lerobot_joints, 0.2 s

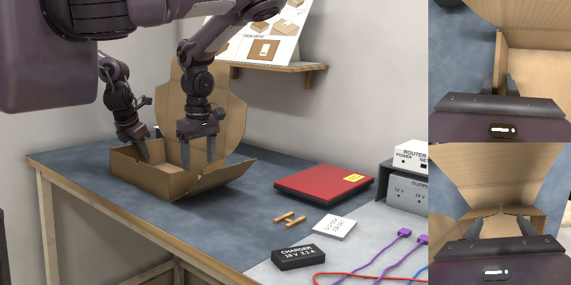R joints 98 17 -119 96 -63 3 82, 454 -52 888, 3 0 -100, -100 6 -3, 76. L joints 89 49 -123 112 -46 -36 -41, 481 219 846, 44 6 -90, -6 -99 -10, 25. Torso joints 769. Base. Camera -324 -821 1239, 71 65 -26, 68 -73 2
{"right_j1.pos": 97.8, "right_j2.pos": 16.8, "right_j3.pos": -118.7, "right_j4.pos": 96.5, "right_j5.pos": -62.6, "right_j6.pos": 2.6, "right_j7.pos": 82.1, "right_grip.pos": 69, "left_j1.pos": 89.3, "left_j2.pos": 49.3, "left_j3.pos": -123.5, "left_j4.pos": 111.7, "left_j5.pos": -45.6, "left_j6.pos": -36.3, "left_j7.pos": -41.3, "left_grip.pos": 23, "t1.pos": 769.2, "forward.pos": 0.0, "left.pos": 0.0, "turn_left.pos": 0.0}

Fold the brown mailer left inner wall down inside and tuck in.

{"right_j1.pos": 96.6, "right_j2.pos": 16.6, "right_j3.pos": -119.5, "right_j4.pos": 96.0, "right_j5.pos": -61.7, "right_j6.pos": 2.1, "right_j7.pos": 81.7, "right_grip.pos": 71, "left_j1.pos": 89.2, "left_j2.pos": 48.2, "left_j3.pos": -123.6, "left_j4.pos": 110.6, "left_j5.pos": -47.9, "left_j6.pos": -36.9, "left_j7.pos": -40.1, "left_grip.pos": 0, "t1.pos": 768.0, "forward.pos": 0.2, "left.pos": 0.1, "turn_left.pos": 0.0}
